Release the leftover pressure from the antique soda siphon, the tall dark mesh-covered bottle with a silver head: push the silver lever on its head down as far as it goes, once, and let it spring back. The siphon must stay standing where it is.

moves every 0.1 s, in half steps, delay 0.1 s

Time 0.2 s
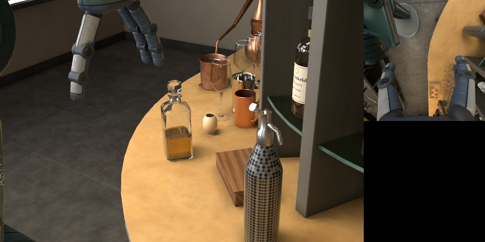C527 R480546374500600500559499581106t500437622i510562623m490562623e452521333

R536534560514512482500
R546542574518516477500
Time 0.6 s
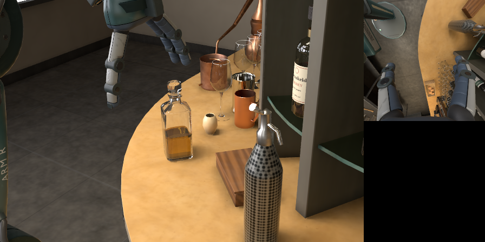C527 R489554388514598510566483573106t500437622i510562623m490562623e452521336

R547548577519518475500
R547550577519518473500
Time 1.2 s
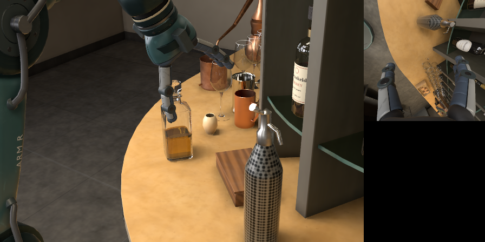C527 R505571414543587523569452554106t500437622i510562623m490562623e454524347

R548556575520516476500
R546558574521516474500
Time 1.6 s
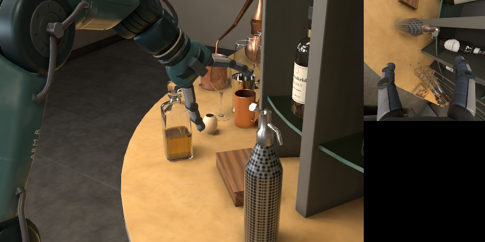C527 R515583431561575528565434537106t500437622i510562623m490562623e457529361

R539558563518516477500
R532548549514512480500
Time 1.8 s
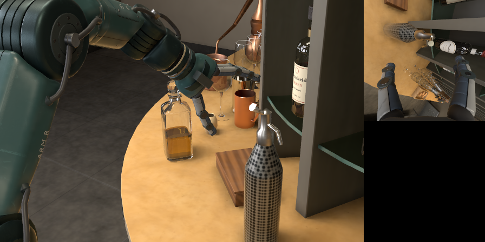C527 R520590439568568528561426529106t500437622i510562623m490562623e458534369

R520530532512508487500
R509512510507504494500
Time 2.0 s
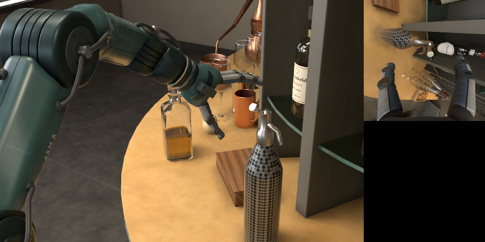C527 R523594444573562528557421523106t500437622i510562623m490562623e459540376

hold
hold
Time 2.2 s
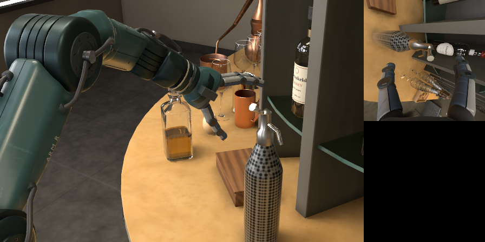C527 R523595445575560528556420521106t500437622i510562623m490562623e460542378

hold
hold
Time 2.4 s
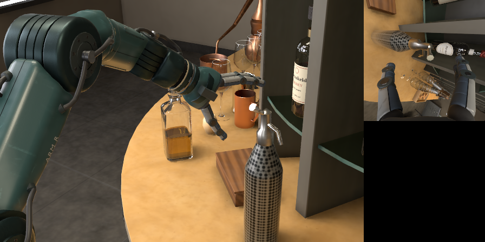C527 R523595445575560528556420521106t500437622i510562623m490562623e460542378

R500500494
hold
R499498491
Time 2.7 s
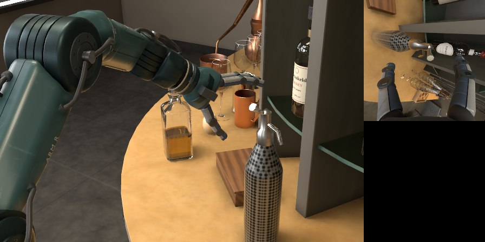C527 R524595445575560528556420521106t500437622i510562623m490562623e460542378

hold
hold
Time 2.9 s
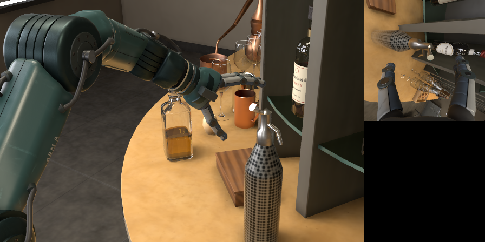C527 R523595445575560528556420521106t500437622i510562623m490562623e460542377

hold
R507516492500484500500
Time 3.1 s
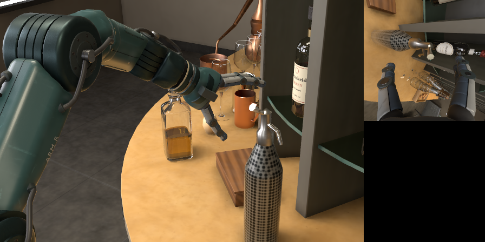C527 R523595445575560528556420521106t500437622i510562623m490562623e460541377

R514534486500468500500
R518540481500464500500
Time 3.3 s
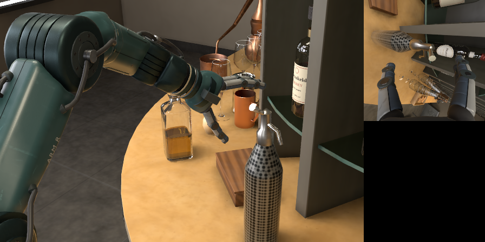C527 R524597445572560534554420526106t500437622i510562623m490562623e461541376

R514540482500466500500
R500536485500478500500
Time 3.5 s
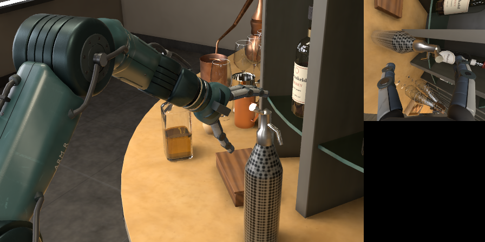C527 R526602443567560543550420533106t500437622i510562623m490562623e464541372

R490530487501490503500
R487526490
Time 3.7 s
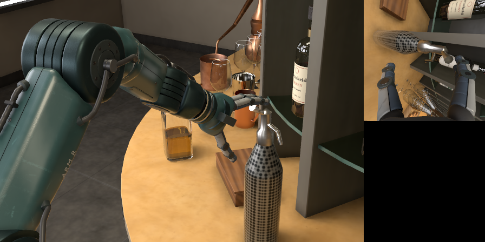C527 R526606442564560548548420536106t500437622i510562623m490562623e467542370

R488526491500500500500
R490526492
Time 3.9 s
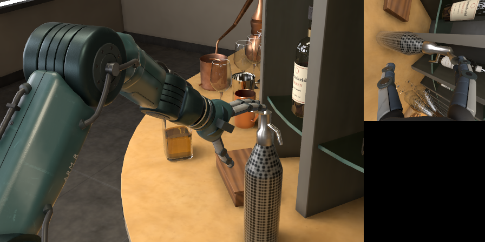C527 R525608441564560548548420536106t500437622i510566622m490562623e468542369

R494526493i500494503
R496518494i500491504
